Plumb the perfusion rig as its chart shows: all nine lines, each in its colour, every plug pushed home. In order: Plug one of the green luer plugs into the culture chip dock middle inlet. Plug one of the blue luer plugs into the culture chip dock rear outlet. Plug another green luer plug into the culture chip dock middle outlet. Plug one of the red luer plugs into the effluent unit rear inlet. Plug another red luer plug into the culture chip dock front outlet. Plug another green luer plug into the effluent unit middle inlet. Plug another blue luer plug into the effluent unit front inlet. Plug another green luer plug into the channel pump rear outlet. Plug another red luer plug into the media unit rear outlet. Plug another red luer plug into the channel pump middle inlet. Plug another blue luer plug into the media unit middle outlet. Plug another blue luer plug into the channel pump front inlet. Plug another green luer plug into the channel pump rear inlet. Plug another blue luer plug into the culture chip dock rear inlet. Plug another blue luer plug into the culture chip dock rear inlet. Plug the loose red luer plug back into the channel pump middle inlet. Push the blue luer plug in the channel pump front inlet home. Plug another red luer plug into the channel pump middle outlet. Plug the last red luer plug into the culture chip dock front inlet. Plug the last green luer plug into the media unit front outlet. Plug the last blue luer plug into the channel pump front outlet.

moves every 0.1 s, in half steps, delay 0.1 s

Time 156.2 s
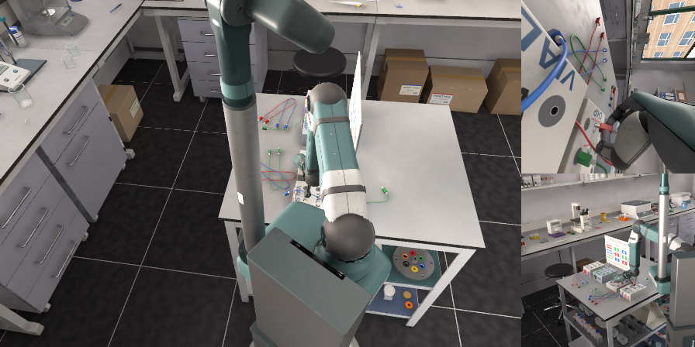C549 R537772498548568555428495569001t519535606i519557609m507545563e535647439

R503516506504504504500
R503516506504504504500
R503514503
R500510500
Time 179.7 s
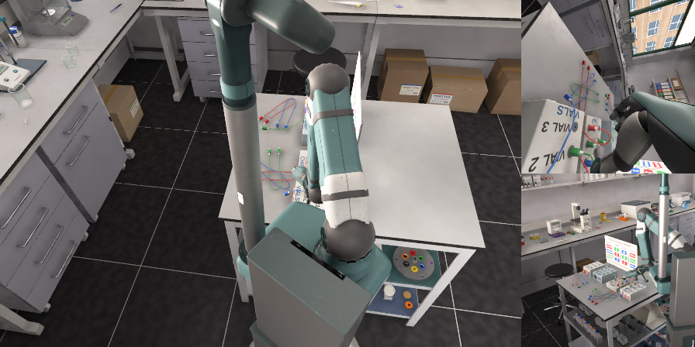C549 R531753462536581545436486576035t515513611i515581612m506544575e532625426

R455474505483516531500i502489497
R455490508483516531500t501510499i500495500
R455504514483518528500i500495500
R459520521483518528500t500496500i500498499m500499499
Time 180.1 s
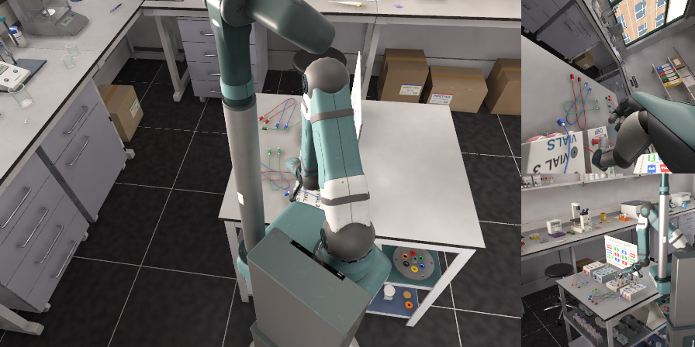C549 R521749463521593531449483584016t517525606i517570608m506544575e530616418

R464530521481520527500t500500498i501493497m500499497
R473538521483522525500t500501500i500498500m500499500
R479542518484524524500m500500501
R484546515484526524500t500501500i500499501
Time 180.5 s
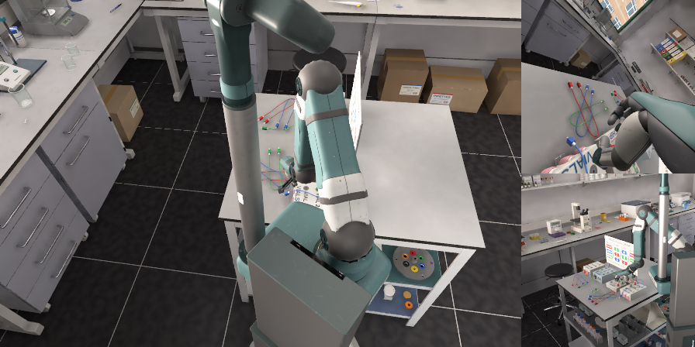C549 R514756467507598517465487593013t517526606i518565607m506543573e527620421

R487548513483526522500t501507498i501493498m500500498
R491550508484526521500t501501500i500501500m500501500
R496548507486526520500
R499548504487526518500m500500501
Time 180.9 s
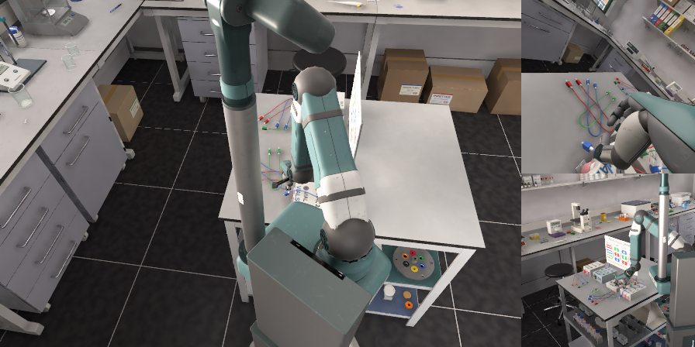C549 R511767469494600505485494599009t518530606i518563607m506544573e525627427

R500546503490522515500
R501536501494514508500
R501522501496506504500
R501510501499502501500
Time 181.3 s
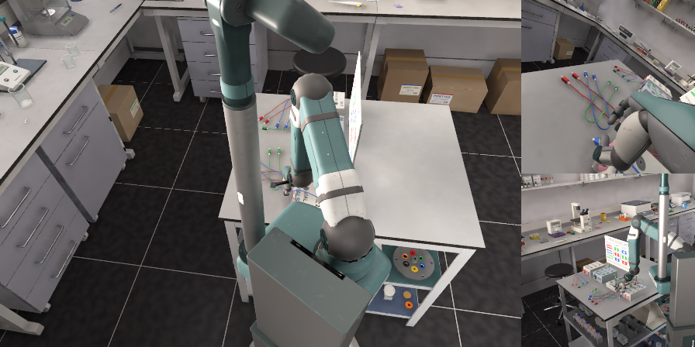C549 R510775470485599500499500600012t518528606i518566607m506543574e524635432

R501502499
hold
hold
R501508499501498499500
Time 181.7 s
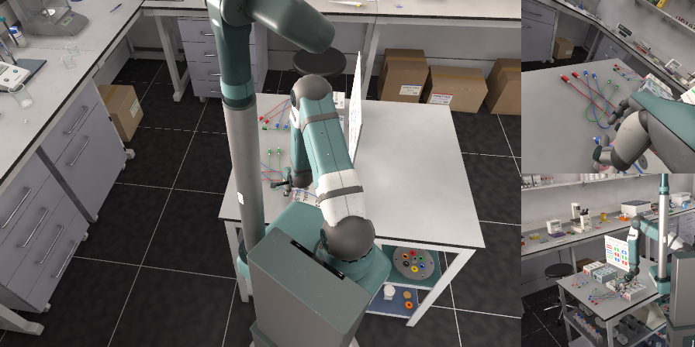C549 R511776470485599499499501600012t518528606i518566607m506543574e524636432

R503518500500496497500i500499500
R504526499500494494500
R506532497502492493500
R507530499
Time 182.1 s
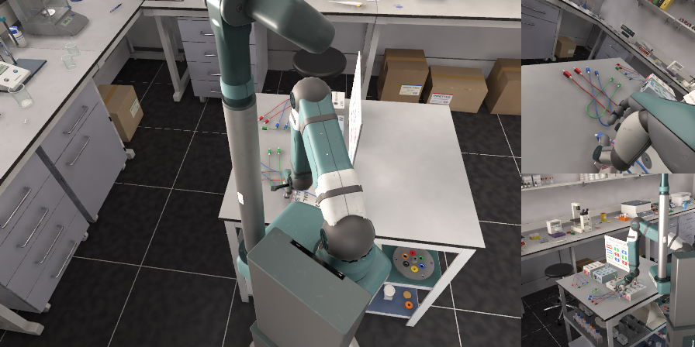C549 R511780469487599499496500600011t518528606i518566607m506543574e524639434

R507526499500498497500
R506518500
R504512499
hold
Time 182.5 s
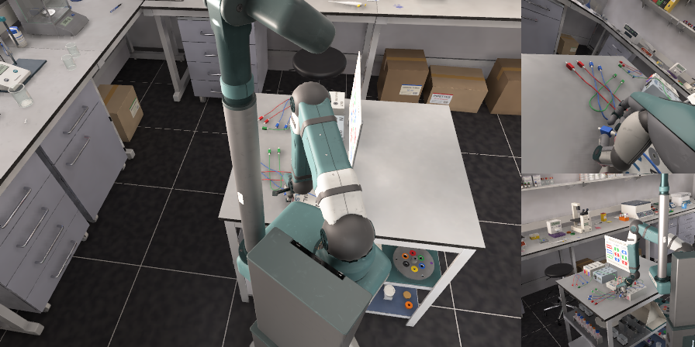C549 R512785469489599499494500600011t518528606i518565607m506543574e524644436

hold
Rt500505500i501496500
hold
Ri500496500
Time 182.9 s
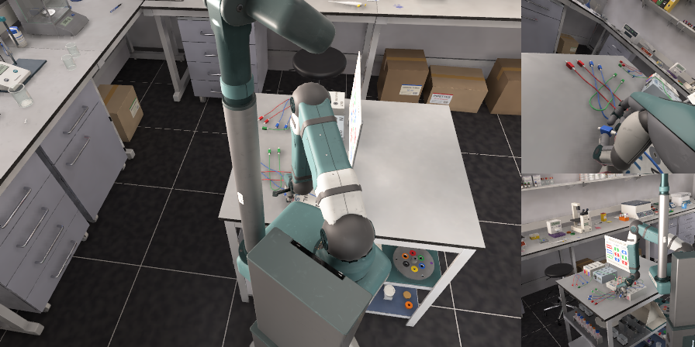C549 R513785469489599499494500600008t518530606i518563607m506543574e525645436

Rt500502500i500496500
Ri500496500
Rt500497500i501495500
Rt500500499i500498499
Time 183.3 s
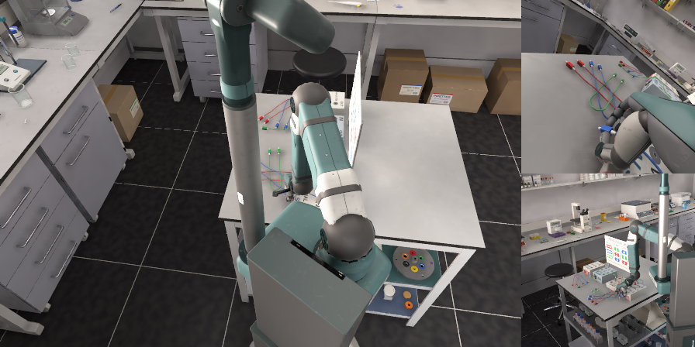C549 R513785469489599499494500600004t518532607i518559608m506543574e525645436

Rt500503499i500498499m500500497
hold
Ri500498499m500500497
Rt500503499m500500497
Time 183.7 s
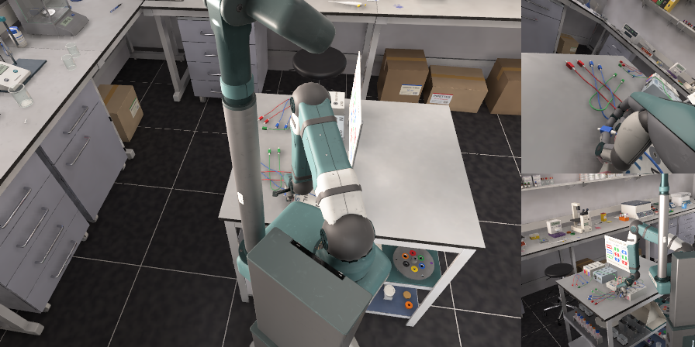C549 R513785469489599499494500600003t518533606i518558607m506544572e525645436

Rm500500497
Rm500500497
Ri500497499m500500497
hold
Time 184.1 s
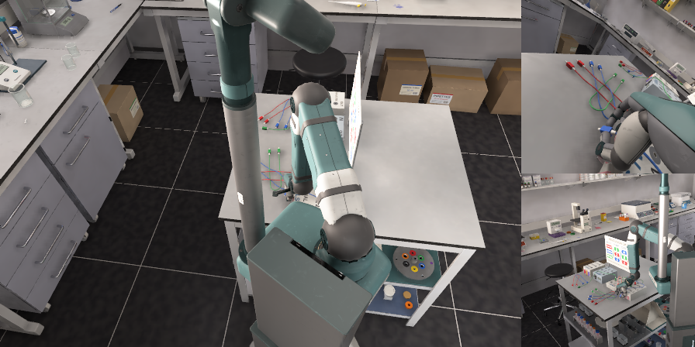C549 R513785469489599499494500600003t518533606i518558607m507544569e525645436

hold
hold
hold
R493500498500504506500
R483498497501508510500
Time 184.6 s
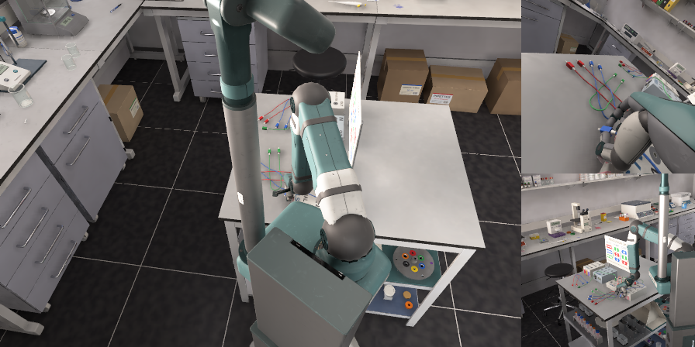C549 R513785469489599499495500600003t518533606i518558608m507544568e525645436

R473498495501514516500
R468498495501520521500
R466500494501524527500
R468502493502524528500
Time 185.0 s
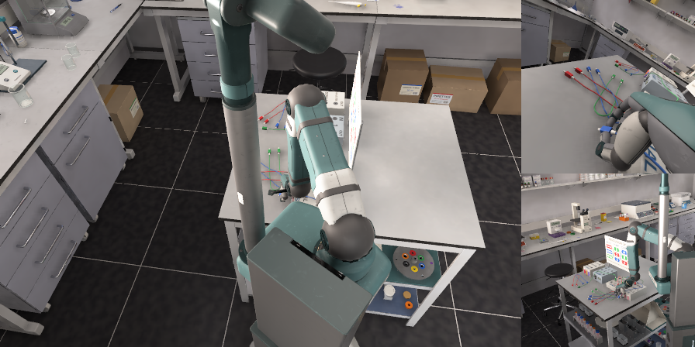C549 R505785468474597503509500600003t518533606i518558608m507544568e521647436

R469506491505524528500
R470510490507522530500
R470512490508522531500
R469514488508520531500
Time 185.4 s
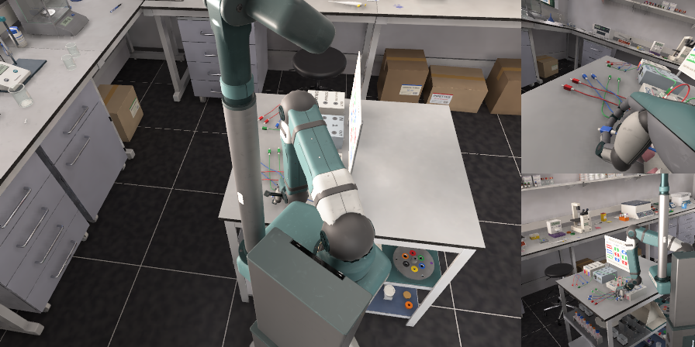C549 R499786467458590511523500597003t518533606i518558608m507544568e517651437

R469518488510518533500
R472522491511516531500
R479522493508512526500
R486520494507508518500
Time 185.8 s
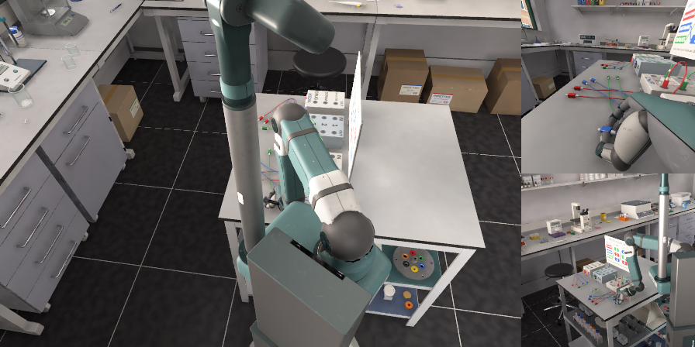C549 R493789465441577522535500594003t518533607i518558608m507544568e512662438

R493512496504504510500
hold
hold
hold
Rt500507497i501494497
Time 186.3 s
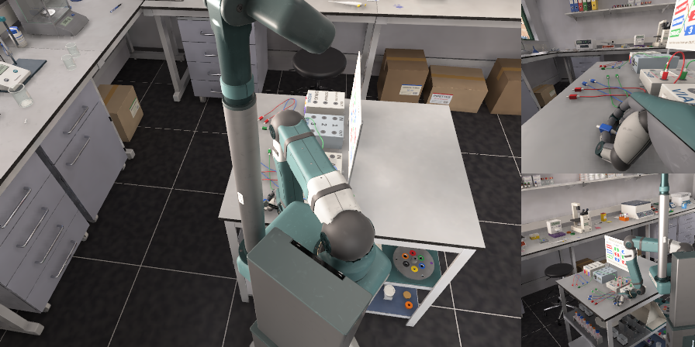C549 R491791465436573526538500593003t518533606i518558607m506544568e511668438

Rt501513494i502489494m500500499
R501492501500498497500t501517491i503485491m500500497
R501480501500496494500i503485491
R501466501503492489500t501517491m500500497
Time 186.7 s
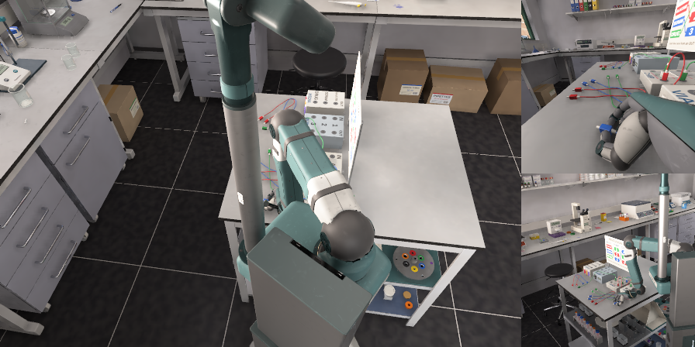C549 R491789465438574525537499593002t518534606i519557608m506545567e511666438

R503458500504486482500i503484490
R504456501507482476500m500500497
R504460501509478472500
R507462502509478469500t502518490m500500498
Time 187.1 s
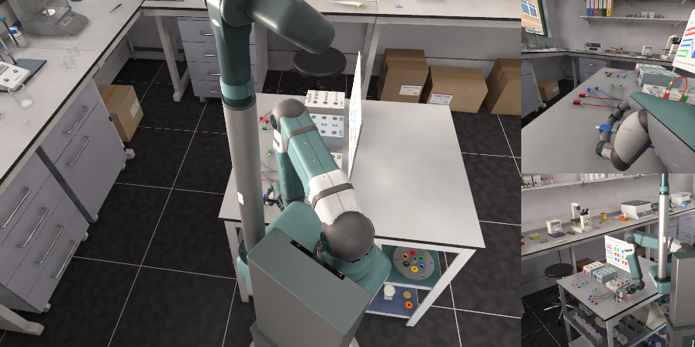C549 R492782465446581523527491596002t518534606i519557608m506545564e512658437

R508462503509478469500
R510462502507478470500
R513464502507478470500
R516466502507478470500
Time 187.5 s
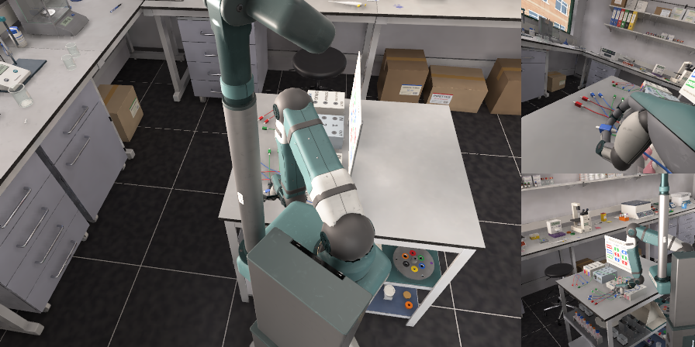C549 R495774466461590520508481598001t518535606i519557609m506545563e514647434

R518468502507478470500
R523468503507478470500
R524470502507478468500
R525472503506480469500
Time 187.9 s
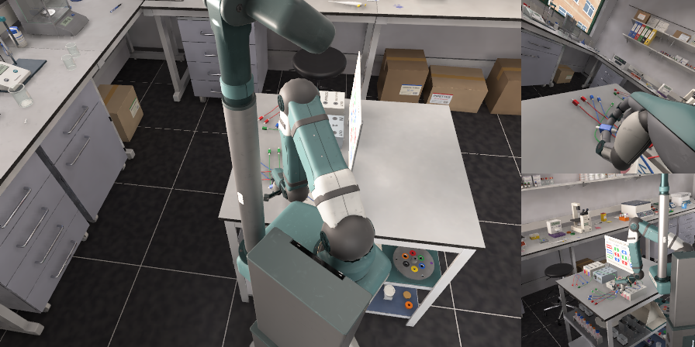C549 R500768466479595521488476596001t518535606i519557609m506545563e517638431

R528476503506480469500
R531478503506480469500
R531480503506480469500
R534484503506480469500
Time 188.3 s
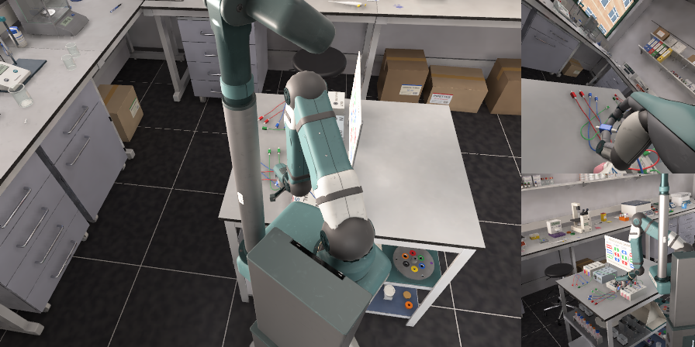C549 R506763467498597524468476592001t518535606i519557609m506545563e520631428

R535486505507480468500
R537490503505480468500
R537492503505480468500
R538496505505480468500
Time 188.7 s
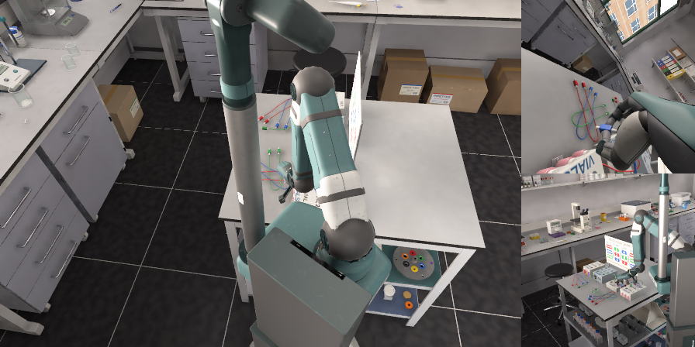C549 R514760468516594529450482585001t518535606i519557609m506545563e524627426

R540500503505480468500
R540504503502480467500
R538508502502480467500
R537512503503480469500
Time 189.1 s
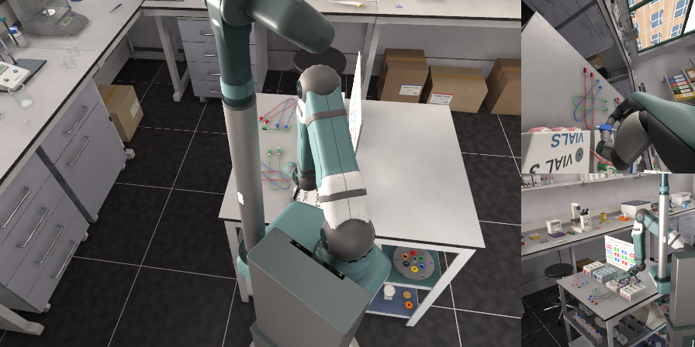C549 R523760469532588536435493576001t518535606i519557609m506545563e528626426

R537516503503480469500
R531522503502480470500
R527528502502484476500
R518526502502490484500
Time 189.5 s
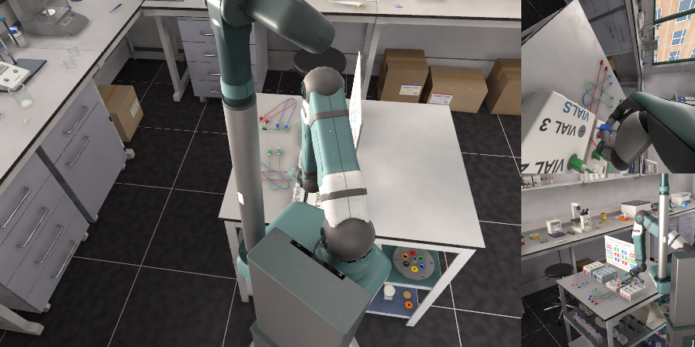C549 R530764470544579543425507565001t518535606i519557609m506545563e530629429

R510518502500496492500
R504508499500498497500
R501504499
hold
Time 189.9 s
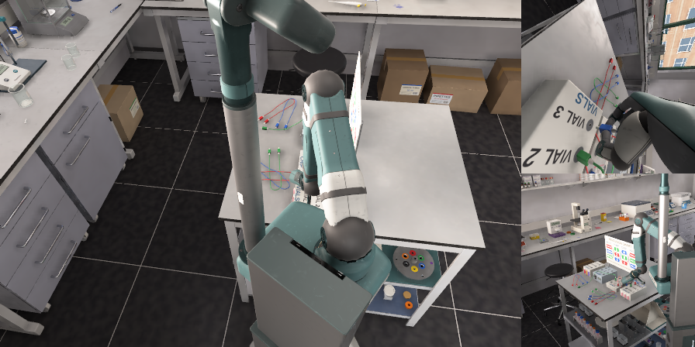C549 R532767470547576545423511563001t518535606i519557609m506545563e531633431

hold
R500506500506506506500
R503512500514510511500
R504516501517512514500
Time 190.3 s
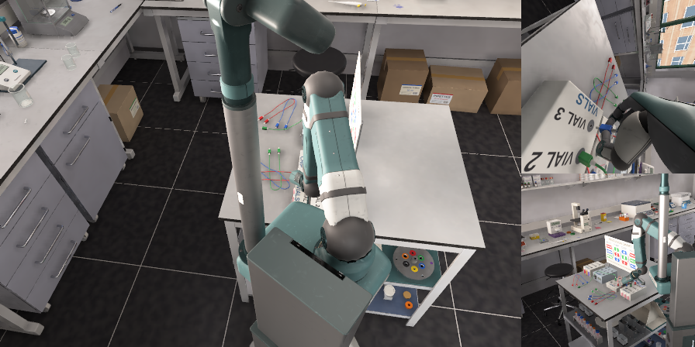C549 R532768470546576546424507565001t518535606i519557609m506545563e531634432

R504518501517512514500
R503514500510508510500
R501510499
R499506499501500501500
